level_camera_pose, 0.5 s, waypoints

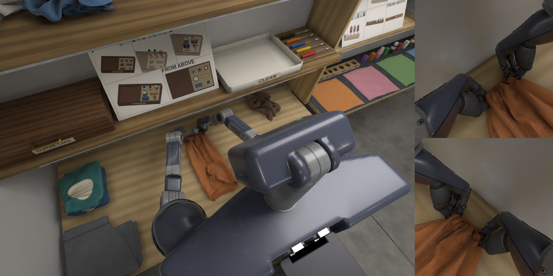R -50 1044 728, -16 98 -14, -68 0 74, 2, tips 16 37 125, 22 54 127, 5 54 125, -13 47 122, -28 49 109. L -135 1046 679, 21 97 6, 26 0 -97, 1, tips 15 -37 125, 21 -54 127, 4 -53 125, -12 -47 122, -27 -49 109. Base. Camera 1063, -1 84 55, 100 1 0
R488761432484598486432500574002t500500500i500500500m500500500r500500500l500500500 L466761420521597506526500403001t500500500i500500500m500500500r500500500l500500500 B500500500

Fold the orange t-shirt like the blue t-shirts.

R488759431482597487432497574000t504541478i497476488m500488494r500501500 L466760418521598506526500403000t505461479i497524489m501511495 B499499500
